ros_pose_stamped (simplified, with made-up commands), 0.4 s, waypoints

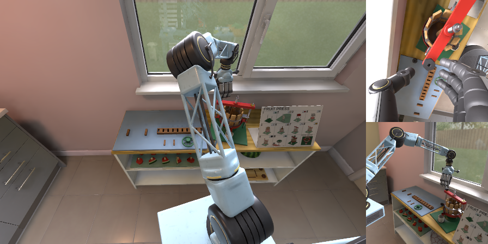R 756 -299 321, 0 0 -100, -100 2 0, 59, tips 0 -42 175, 30 39 178, 0 40 178, -30 39 178. Camera 17 181 918, 66 -19 -72, -28 -96 0
pose: {position: {x: 0.7558, y: -0.2992, z: 0.3214}, orientation: {x: 0.698, y: -0.716, z: 0.000, w: 0.001}}
gripper: {position: 0.0585}
thumb: {thumb_x: 0.0000, thumb_y: -0.0420, thumb_z: 0.1754}
index: {index_x: 0.0303, index_y: 0.0389, index_z: 0.1779}
middle: {middle_x: 0.0000, middle_y: 0.0399, middle_z: 0.1777}
ring: {ring_x: -0.0303, ring_y: 0.0389, ring_z: 0.1781}

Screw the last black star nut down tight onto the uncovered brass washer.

pose: {position: {x: 0.7665, y: -0.2893, z: 0.3199}, orientation: {x: 0.841, y: -0.542, z: 0.000, w: 0.002}}
thumb: {thumb_x: 0.0000, thumb_y: -0.0421, thumb_z: 0.1754}
index: {index_x: 0.0303, index_y: 0.0386, index_z: 0.1779}
middle: {middle_x: 0.0000, middle_y: 0.0401, middle_z: 0.1778}
ring: {ring_x: -0.0303, ring_y: 0.0386, ring_z: 0.1782}
